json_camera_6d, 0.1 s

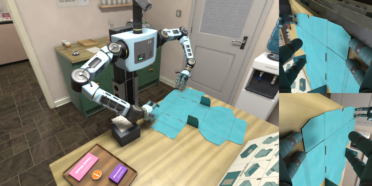R 84 113 939, 50 6 86, 30 -95 -12, 70, tips 18 -43 131, 19 43 131, -19 43 131, -19 -43 131. L 311 -60 1196, -50 82 -28, 32 48 82, 70, tips 19 43 131, 19 -43 131, -19 -43 131, -19 43 130. Base. Camera 663, -1 -83 -55
{"right": {"position": [0.084, 0.113, 0.939], "rotation": [-0.809, -0.320, 0.494, 0.304, -0.946, -0.116], "gripper": 0.070, "thumb": [0.018, -0.043, 0.131], "index": [0.019, 0.043, 0.131], "middle": [-0.019, 0.043, 0.131], "ring": [-0.019, -0.043, 0.131]}, "left": {"position": [0.311, -0.060, 1.196], "rotation": [-0.806, -0.317, 0.499, 0.320, 0.475, 0.819], "gripper": 0.070, "thumb": [0.019, 0.043, 0.131], "index": [0.019, -0.043, 0.131], "middle": [-0.019, -0.043, 0.131], "ring": [-0.019, 0.043, 0.130]}, "base": [0.000, 0.000, 0.000]}

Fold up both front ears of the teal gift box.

{"right": {"position": [0.090, 0.112, 0.950], "rotation": [-0.804, -0.323, 0.498, 0.307, -0.945, -0.117], "gripper": 0.071, "thumb": [0.018, -0.044, 0.131], "index": [0.019, 0.044, 0.131], "middle": [-0.019, 0.043, 0.131], "ring": [-0.019, -0.044, 0.131]}, "left": {"position": [0.305, -0.051, 1.193], "rotation": [-0.807, -0.318, 0.498, 0.320, 0.474, 0.820], "gripper": 0.071, "thumb": [0.019, 0.044, 0.131], "index": [0.019, -0.043, 0.131], "middle": [-0.019, -0.043, 0.131], "ring": [-0.019, 0.043, 0.130]}, "base": [0.000, 0.000, 0.000]}
